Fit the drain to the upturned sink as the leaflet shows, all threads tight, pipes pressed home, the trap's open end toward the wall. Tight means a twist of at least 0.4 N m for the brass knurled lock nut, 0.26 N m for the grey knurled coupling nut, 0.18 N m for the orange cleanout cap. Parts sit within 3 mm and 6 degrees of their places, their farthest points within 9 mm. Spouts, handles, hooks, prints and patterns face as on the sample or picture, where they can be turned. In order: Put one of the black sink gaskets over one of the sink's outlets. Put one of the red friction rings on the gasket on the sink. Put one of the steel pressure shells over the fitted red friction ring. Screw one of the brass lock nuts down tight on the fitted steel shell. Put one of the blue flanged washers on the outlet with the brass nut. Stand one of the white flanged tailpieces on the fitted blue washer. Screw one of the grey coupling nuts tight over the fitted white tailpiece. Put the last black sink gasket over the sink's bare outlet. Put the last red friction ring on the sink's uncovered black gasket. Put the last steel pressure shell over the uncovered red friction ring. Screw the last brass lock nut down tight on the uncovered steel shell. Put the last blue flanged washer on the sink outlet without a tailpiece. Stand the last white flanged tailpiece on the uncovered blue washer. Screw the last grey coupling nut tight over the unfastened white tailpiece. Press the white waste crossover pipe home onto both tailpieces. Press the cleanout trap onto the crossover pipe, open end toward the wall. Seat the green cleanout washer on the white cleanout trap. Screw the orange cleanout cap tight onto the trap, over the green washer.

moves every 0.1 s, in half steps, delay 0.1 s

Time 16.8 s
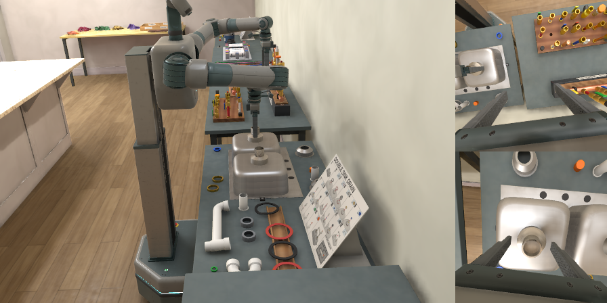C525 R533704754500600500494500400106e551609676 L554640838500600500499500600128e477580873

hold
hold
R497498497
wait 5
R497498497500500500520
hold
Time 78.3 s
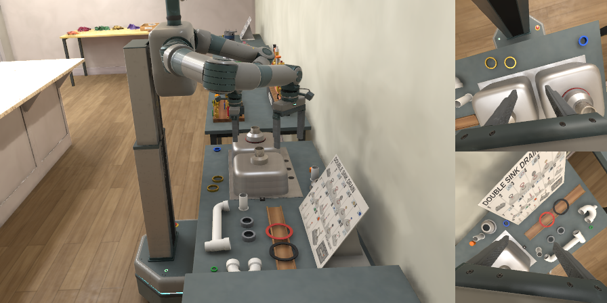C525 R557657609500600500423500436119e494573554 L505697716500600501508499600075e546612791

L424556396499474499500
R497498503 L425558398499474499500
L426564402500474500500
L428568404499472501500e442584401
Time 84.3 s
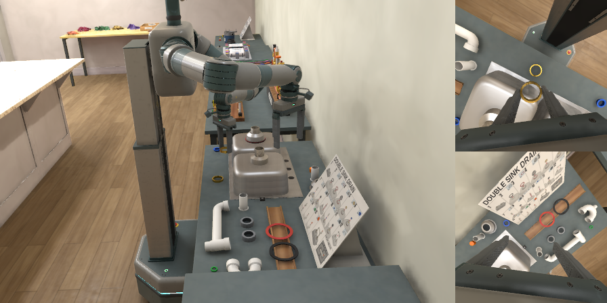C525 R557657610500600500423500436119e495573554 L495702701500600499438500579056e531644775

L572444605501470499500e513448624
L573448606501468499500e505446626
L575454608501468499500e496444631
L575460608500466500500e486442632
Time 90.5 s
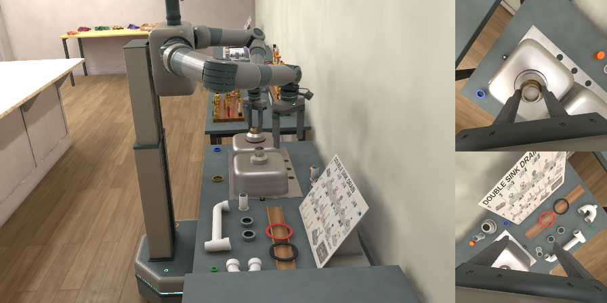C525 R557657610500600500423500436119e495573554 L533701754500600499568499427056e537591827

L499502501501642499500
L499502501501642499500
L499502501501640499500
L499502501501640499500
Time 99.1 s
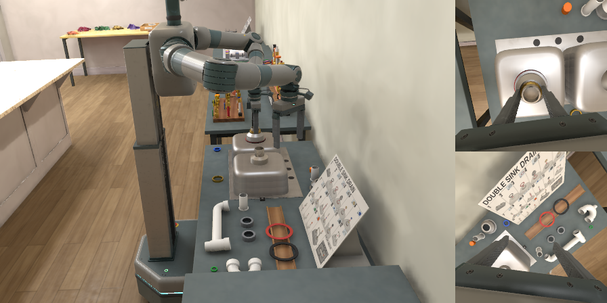C525 R557657610500600500423500436119e494573554 L533701754500600500498500400055e533597831

L499498501500642500500
L499498501501642499500
L499498501501642499500e533440456
L499498501500638500500
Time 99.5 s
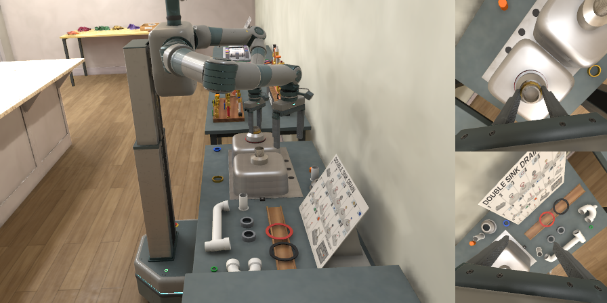C525 R557657610500600500423500436119e494573554 L533701754500600500426500433055e538589826

L499498501500618500500
L499498501500592500500
L499498501500558500500
hold
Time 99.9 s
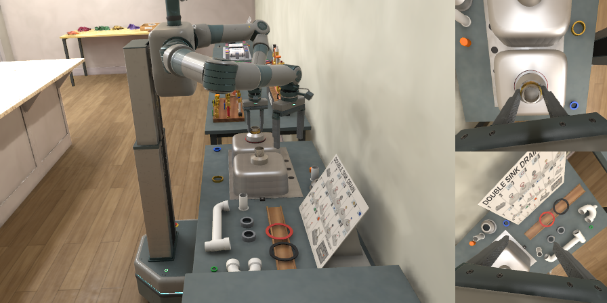C525 R557657610500600500423500436119e494573554 L533701754500600500400500491055e542580819

hold
hold
hold
L499498501500500500512
hold
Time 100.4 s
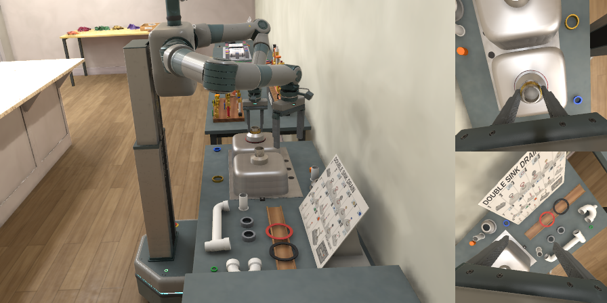C525 R557657610500600500423500436119e494573554 L533701754500600500400500499055e543579817

hold
hold
L497500503500496500500
L497500503500478500500
L499500501499452499500
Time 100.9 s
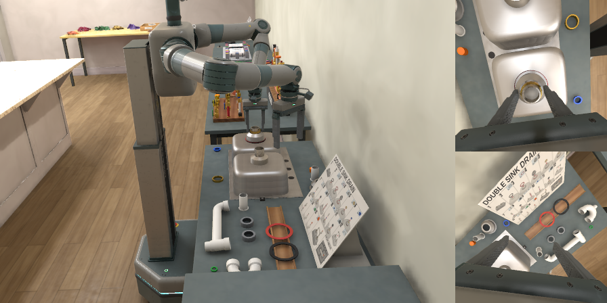C525 R557657610500600500423500436119e494573554 L533701754499600500400499499067e543579817

L497498500499418499500e471560546
L496500501500390500500
L497500503500370500500
L498500504500364500500
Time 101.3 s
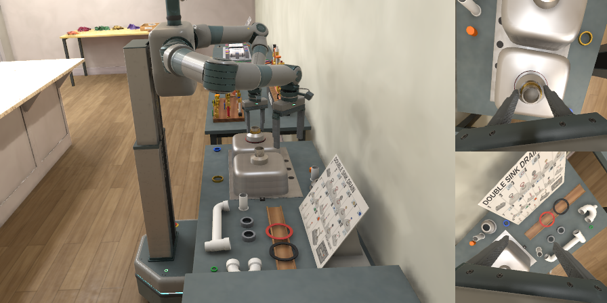C525 R557657610500600500423500436119e494573554 L533701753500600500408500461067e540586823

L499498501501360499500
L499498501501360499500
L499498501501360499500
L497500503500360500500
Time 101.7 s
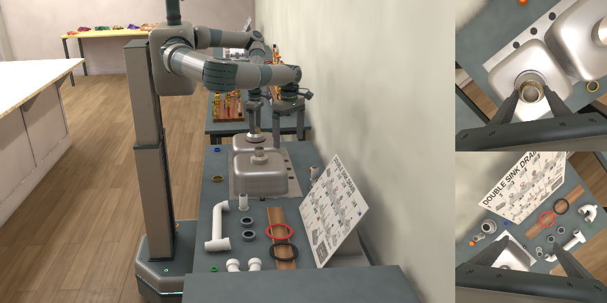C525 R557657610500600500423500436119e494573554 L533701754500600500463500407067e535595829

L499500501499360499500
L499500501499360499500
L499500501500362500500
L499498501500360500500
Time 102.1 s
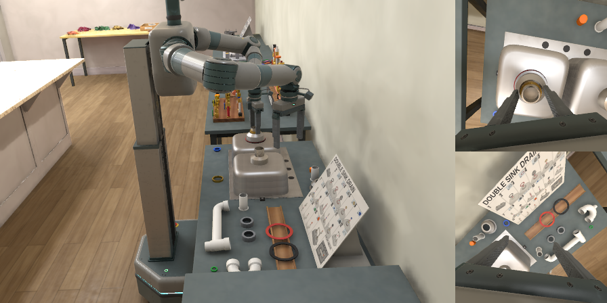C525 R557657610500600500423500436119e494573554 L533701753500600500550500413067e528606834

L499498501500360500500
L499498501501360499500e477542508
L497500503501360499500
L497500503500360500500
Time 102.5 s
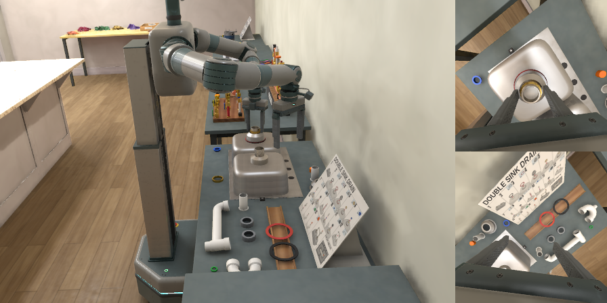C525 R557657610500600500423500436119e494573554 L533701754500600500594500466067e525612835

L497500503500360500500
L499500501500360500500e476540503
L499500501500362500500
L499498501500362500500
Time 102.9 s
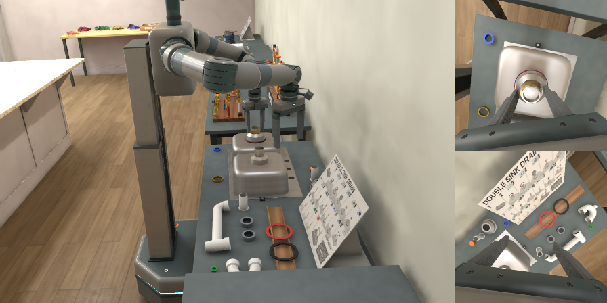C525 R557657610500600500423500436119e494573554 L533701754500600500590500543067e520619836

L499498501500360500500
L499498501500360500500
L497500500501360499500e473544495
L499500501501360499500
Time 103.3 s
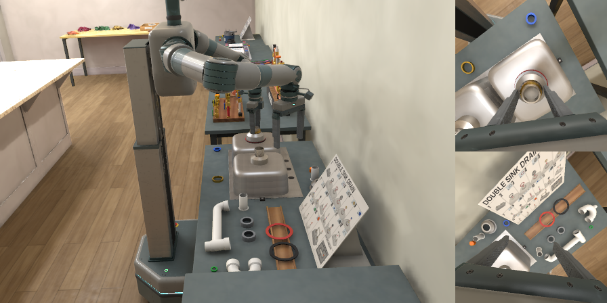C525 R557657610500600500423500436119e494573554 L533701754500600500532500595067e516626837

L499500501500360500500
L499500501500364500500e473540495
L499498501500382500500e485524495
L499498501501408499500
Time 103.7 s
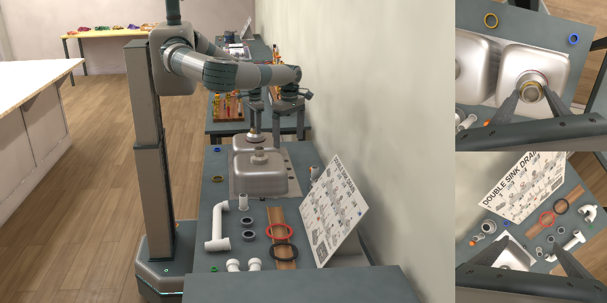C525 R557657610500600500423500436119e494573554 L533701754499600500454500589067e511634836

L499498501499442499500
hold
hold
L499498501500498500500
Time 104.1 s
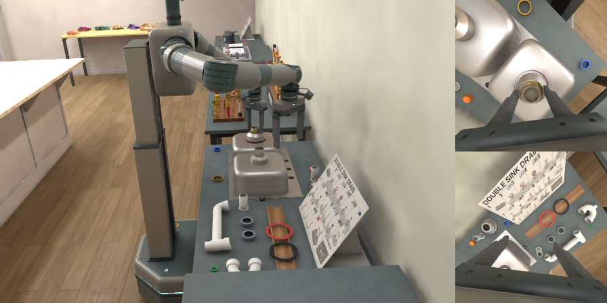C525 R557657610500600500423500436119e495573554 L533701754500600500422500563067e509636835

hold
hold
L499500501500500500460
L497500503500500500460
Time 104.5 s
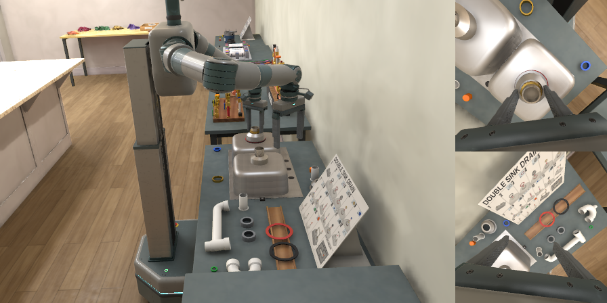C525 R557657610500600500423500436119e495573554 L533701754500600500422500562067e509636835

L499500501500500500490
L499500501500500500490
L499500501500512500490
L499500501500534500500
L499500501500566500500e520476504
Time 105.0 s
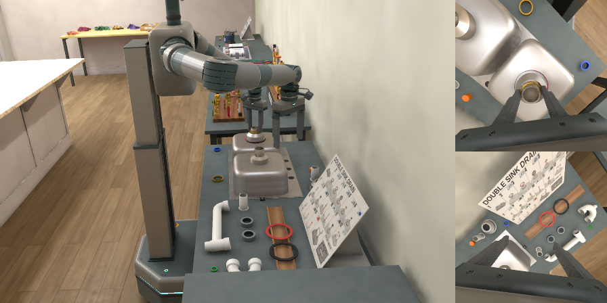C525 R557657610500600500423500436119e495573554 L533701754499600500422500563056e509636835

L499500501500598500500
L499500501499620499500
L499500501499632499500e531454504
L499500501499636499500
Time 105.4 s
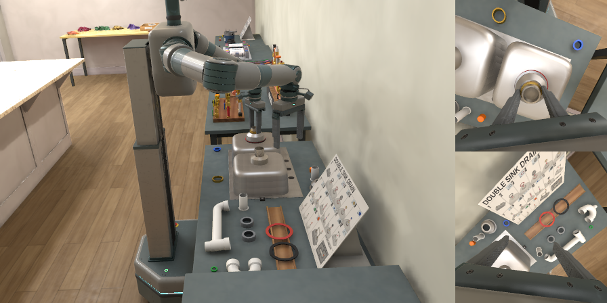C525 R557657610500600500423500436119e495573554 L533701754500600500460500591056e512631836

L499500501500638500500
L499500501500638500500
L499500501500638500500
L499500501500638500500e530454497
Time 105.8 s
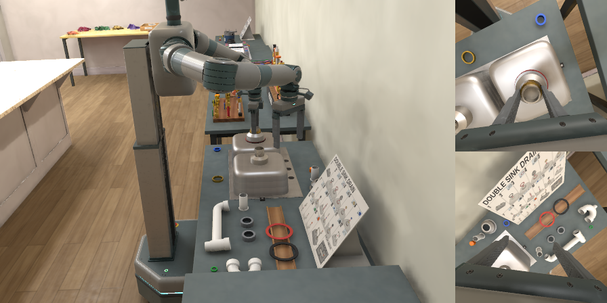C525 R557657610500600500423500436119e495573554 L533701754500600500536500593056e517624836

L499500501500638500500
L499500501500638500500
L499500501500638500500
L499500501500638500500
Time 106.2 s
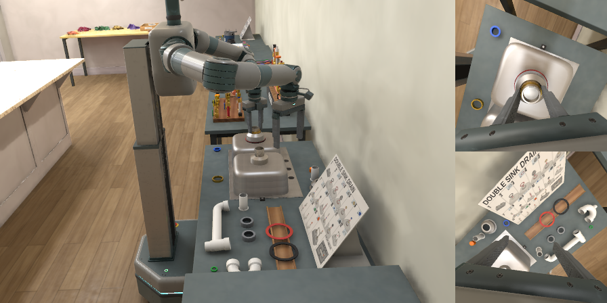C525 R557657610500600500423500436119e495573554 L533702754500600500591500541056e522617836

L499500501500638500500e529454493
L499500501500638500500
L499500501500640500500
L499498501500640500500
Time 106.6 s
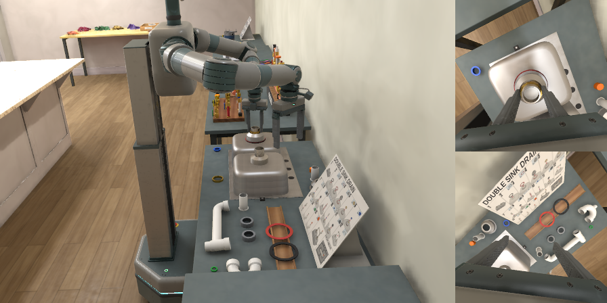C525 R557657610500600500423500436119e495573554 L533702754500600500593500464056e526610835

L499498501500638500500
L499498501500638500500e531448480
L499498501500638500500
L499498501500638500500
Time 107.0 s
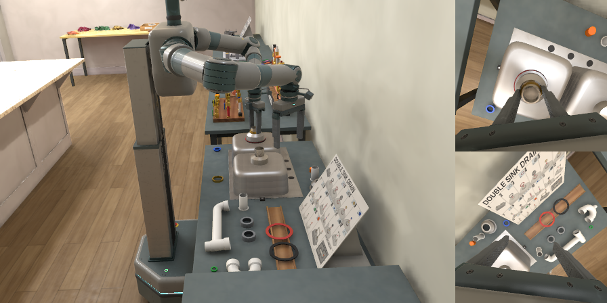C525 R557657610500600500423500436119e494573554 L533702754500600500539500408056e531602833

L499498501500638500500
L499498501500638500500
L499498501500638500500
L499498501500638500500
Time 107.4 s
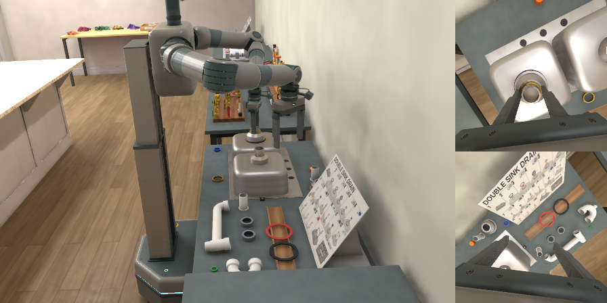C525 R557657610500600500423500436119e494573554 L533702754500600500462500407056e535594829

L499498501500638500500
L499498501500628500500
L499498501500608500500
L499498501501578499500
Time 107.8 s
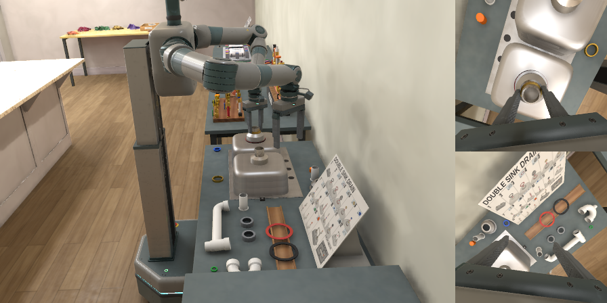C525 R557657610500600500423500436119e494573554 L533702754500600500409500459056e540586823

L499498501501548499500
hold
hold
hold
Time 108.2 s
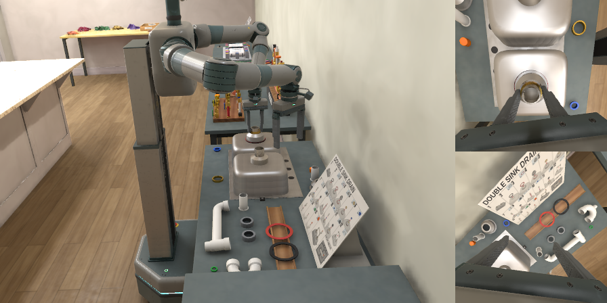C525 R557657610500600500423500436119e494573554 L533702754500600500401500487056e542583820

hold
L499498501499512499511
hold
hold
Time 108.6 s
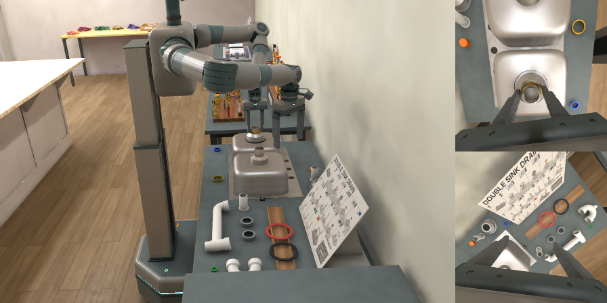C525 R557657610500600500423500436119e494573554 L533702754500600500401500489067e542583820

L497500503500508500500
hold
hold
hold
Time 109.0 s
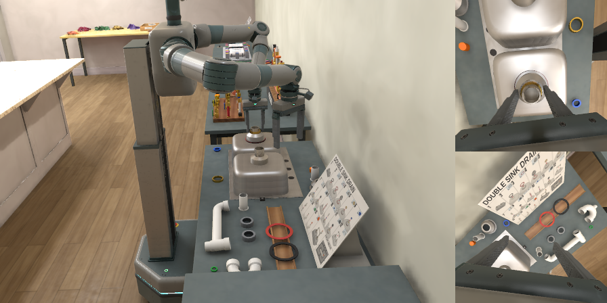C525 R557657610500600500423500436119e494573554 L533702754500600500400500493067e542582820

L497484503
L497466503
L500440506500498500500
L501420513500492500500
